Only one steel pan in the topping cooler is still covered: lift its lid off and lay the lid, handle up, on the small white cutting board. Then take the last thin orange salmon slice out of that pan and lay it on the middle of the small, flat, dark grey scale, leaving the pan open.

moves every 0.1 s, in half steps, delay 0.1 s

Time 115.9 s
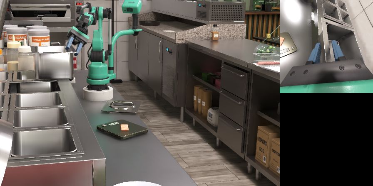C515 R434569650483554417422442479028

hold
R500500500500500500500
hold
hold
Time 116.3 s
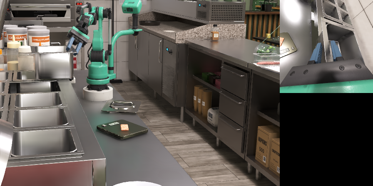C515 R434569650483554417421442479013

hold
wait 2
R499496498
R499494498
R499488496
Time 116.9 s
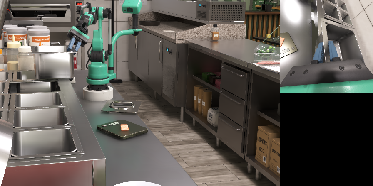C515 R434568649483554418421442479013

R499484496
R499484496
R499486496499500503500
hold
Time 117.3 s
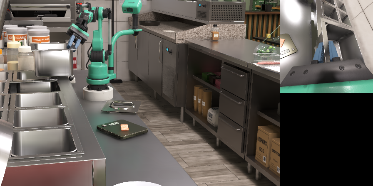C515 R434565649483554418421442479013

hold
R500498500499500503500
hold
hold
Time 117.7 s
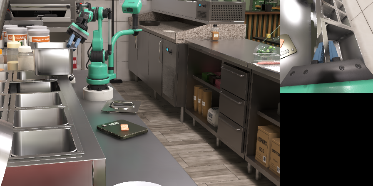C515 R434565648482553417422442479013

R499500496
R497498490
R496498480
R494496470
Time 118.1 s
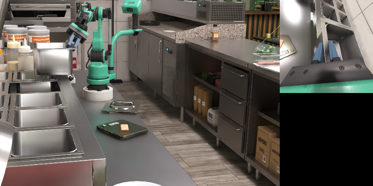C515 R433565646482553417422442479013

R493496458499500503500
R491496448
R490494444496500501500
R487494441
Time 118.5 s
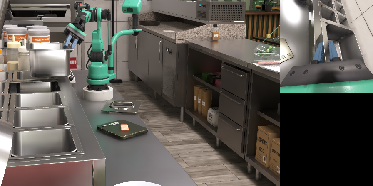C515 R432564636482553417422441479013

R486494439496500501500
R486494439496502501500
R486494439494502500500
R486496439494500500500
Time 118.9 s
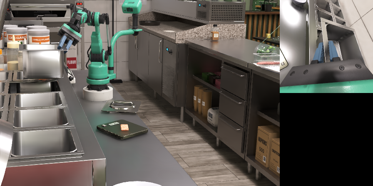C515 R429564625482551416421441481013

R488500445494500500500
R491504453494500500500
R494504462494500500500
R496504470494500500500
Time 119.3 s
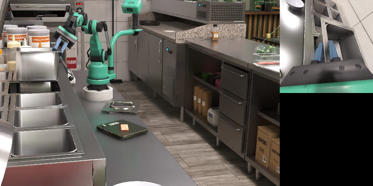C515 R427564613483547414421441483013

R498504480
R498502488496500501500
hold
hold
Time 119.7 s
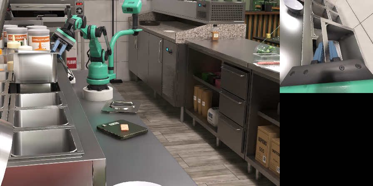C515 R426565610483545412421441485013

hold
R500502500500500500500
R502506499
R501514497502500499500
R501518497503500501500
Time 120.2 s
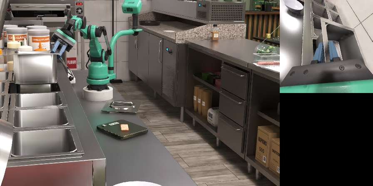C515 R427566609483546413420442485013

R499520498503500501500
R499520498503500503500
R499520498503500503500
R501520497503500501500
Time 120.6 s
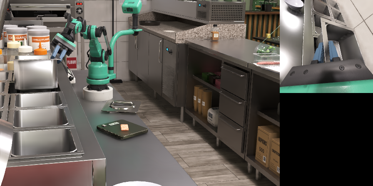C515 R427571609483548414420442483013

R499516498503500501500
R499508498
R499502498
hold
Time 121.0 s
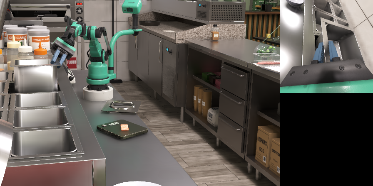C515 R427574608483549415420442482013

hold
hold
R500502500
R499508498501500502500
R499514498
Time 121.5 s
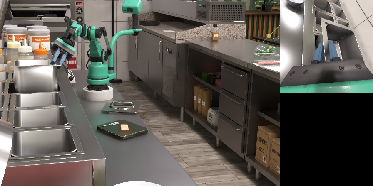C515 R427574608483549415420442482013

R499520498503500503500
R499522498505500503500
R499524496504500501500
R499524496504500501500
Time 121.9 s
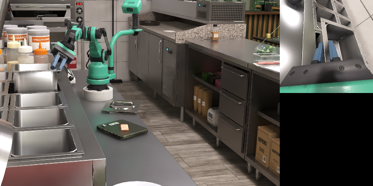C515 R427579608483552416421442480013

R497522497504500499500
R497520499503500497500
R497518499503500495500
R498516501503500495500
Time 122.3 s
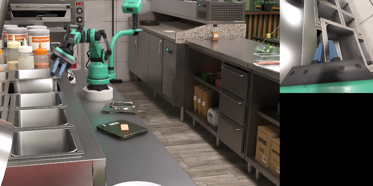C515 R426584607484555418419445479013

R498514501503500495500
R497510499502500493500
R497508499501500491500
R498506501502500493500
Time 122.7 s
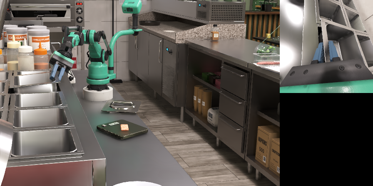C515 R426587607488557419416450478013

R498506501502500493500
hold
R500502500501500497500
R500500500
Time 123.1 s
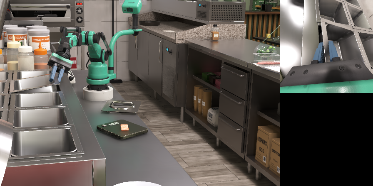C515 R426588607491559420414455477013

hold
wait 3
R500500500500500500510
R500500500500500500503
R500498500500500500506
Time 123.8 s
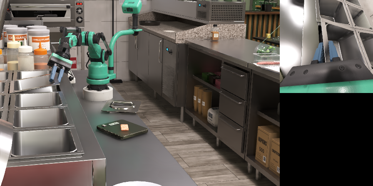C515 R426588607491559420413455477015

hold
hold
R500498500
R500500500
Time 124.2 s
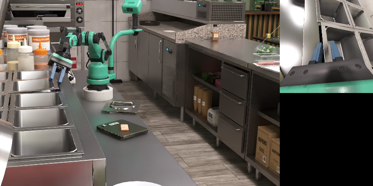C515 R426588607491559420413456477020

R503500501
R505500503
R505500503
R504500501
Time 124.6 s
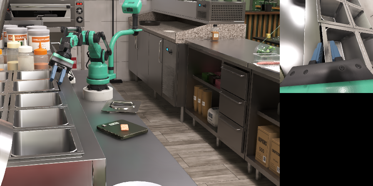C515 R427588607491559420413455477019

R506500500
R507500502
R507500502
hold
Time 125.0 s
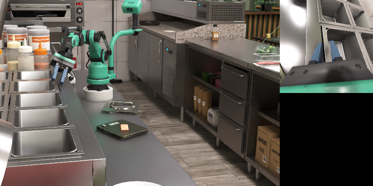C515 R428588608491559420413455477019

R504500501
hold
hold
hold
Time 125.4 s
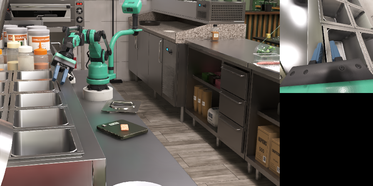C515 R429588608491559420413455477019

R502494506
R502486512500500500504
R503474522
R506464532500502500522
R514456548501504497500
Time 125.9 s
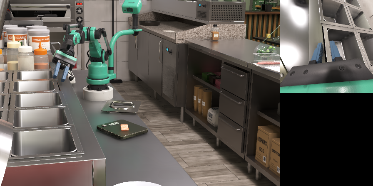C515 R429584611491559420413455477019

R522452562504504494540
R531456574506506492521
R537460582510508491507
R541468586513510487500
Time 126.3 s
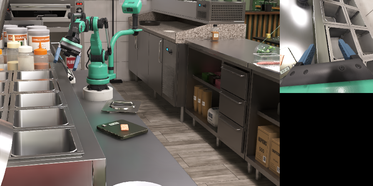C515 R433575623490561421411459479061

R539472586514508485506
R541478586516508484500
R539484582518506484503
R533488569516504484500
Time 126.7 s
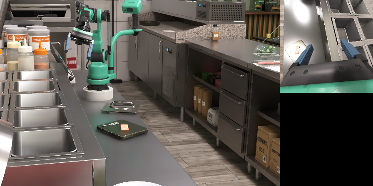C515 R443569643493571429406472481075

R524492555512504486500
R519494538510504491500
R512498523507502496500
R506498511503500497500
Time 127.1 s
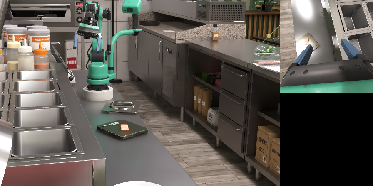C515 R448567654497576436403481482075

hold
hold
hold
hold
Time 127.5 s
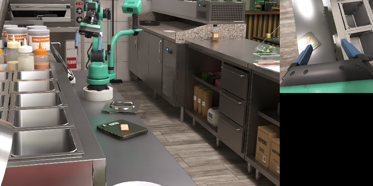C515 R448567654498577436403483482075

hold
hold
hold
hold
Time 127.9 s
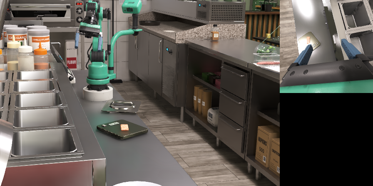C515 R448567654498577436403483482075

hold
hold
hold
hold
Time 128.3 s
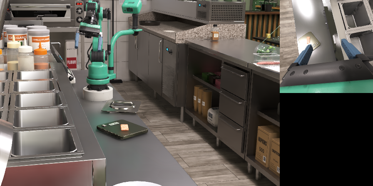C515 R448567654498577436403483482075

done
